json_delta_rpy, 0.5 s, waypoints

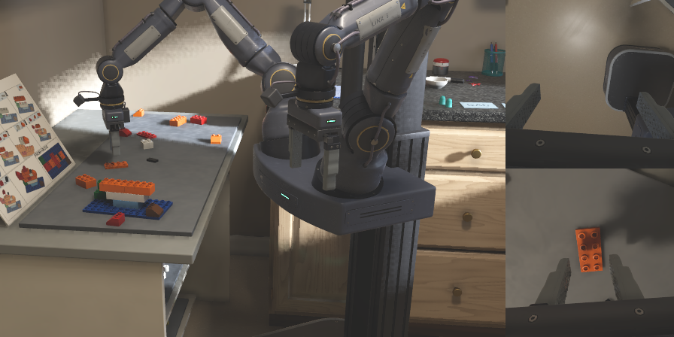R 480 -398 66, 0 0 -100, -11 -99 0, 43. L 301 390 242, 0 0 -100, 0 -100 0, 110. Base. Camera 834 1307 632, -39 -85 -34, -91 41 1

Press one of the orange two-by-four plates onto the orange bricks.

{"right": {"position": {"x": -0.3, "y": 0.5, "z": -38.0}, "rotation": {"roll": 0.0, "pitch": 0.2, "yaw": 0.5}, "grip": 0.03}, "left": {"position": {"x": 0.1, "y": -0.1, "z": 0.0}}}
